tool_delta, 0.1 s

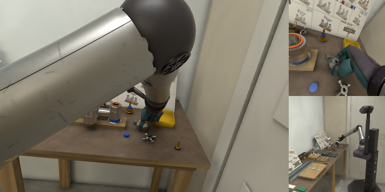R 41 385 654, -23 96 12, 33 -4 94, 29, tips 15 15 124, 15 74 125, 6 43 74, -10 40 65, -22 39 59. Base. Camera 407, 4 36 93, 99 -12 0

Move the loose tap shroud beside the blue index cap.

R503499489500500500484t501517497i501487497m500500497r500500497l501501497
